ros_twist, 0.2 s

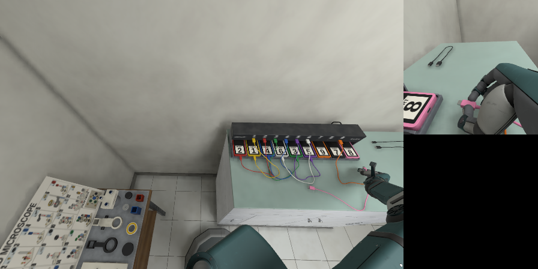R 852 71 40, 47 54 -70, 76 -65 1, 1, tips 18 35 106, 18 58 108, 7 44 63. Base. Head 60 55. Camera -24 235 784, 29 50 -82, 87 -50 0

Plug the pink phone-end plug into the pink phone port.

twist: {linear: {x: 0.037, y: 0.081, z: -0.034}, angular: {x: -0.21, y: 0.03, z: 0.24}}
gripper: {position: 0.000}
thumb: {thumb_x: 0.000, thumb_y: 0.000, thumb_z: 0.000}
index: {index_x: 0.000, index_y: 0.000, index_z: 0.000}
middle: {middle_x: 0.000, middle_y: 0.000, middle_z: 0.000}
cmd_vel: {linear: {x: 0.000, y: 0.000}, angular: {z: 0.00}}
head: {pan: 0.00, tilt: 0.00}
